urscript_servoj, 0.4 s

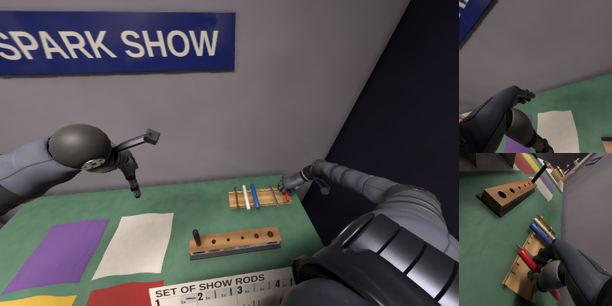R joints -5 70 -17 67 122 -57 -109, 392 -547 868, 15 -7 -99, 42 91 0, 5, tips 17 37 123, 21 57 125, 3 57 125, -13 56 121, -28 54 110. L joints 89 28 -76 113 57 -97 79, 518 47 1204, 0 0 -100, -100 0 0, 96, tips 15 12 123, 21 -106 124, 4 -106 125, -13 -107 122, -28 -104 102. Torso joints 829. Base. Head -30 40. Camera 124 -44 1551, 66 -39 -64, -50 -86 0
servoj([-0.0806, 1.2208, -0.3022, 1.1724, 2.1334, -1.0006, -1.9008]) # right
rq_move(243) # right
set_thumb([0.017, 0.037, 0.123]) # right
set_index([0.021, 0.057, 0.125]) # right
set_middle([0.003, 0.057, 0.125]) # right
set_ring([-0.013, 0.056, 0.121]) # right
set_little([-0.028, 0.054, 0.110]) # right
servoj([1.5549, 0.4880, -1.3298, 1.9769, 1.0020, -1.7017, 1.3786]) # left
rq_move(0) # left
set_thumb([0.015, 0.012, 0.123]) # left
set_index([0.021, -0.106, 0.124]) # left
set_middle([0.004, -0.106, 0.125]) # left
set_ring([-0.013, -0.107, 0.122]) # left
set_little([-0.028, -0.104, 0.102]) # left
set_torso([0.829])
set_base([0.000, 0.000, 0.0000])
set_head([-0.5290, 0.6988])

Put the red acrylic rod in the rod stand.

servoj([-0.2030, 1.3975, -0.2607, 1.3437, 2.3082, -0.9876, -1.7403]) # right
rq_move(255) # right
set_thumb([0.018, 0.064, 0.111]) # right
set_index([0.020, 0.040, 0.118]) # right
set_middle([0.004, 0.048, 0.121]) # right
set_ring([-0.012, 0.053, 0.120]) # right
servoj([1.5541, 0.4864, -1.3312, 1.9758, 1.0001, -1.7011, 1.3793]) # left
set_base([0.000, 0.000, 0.0005])
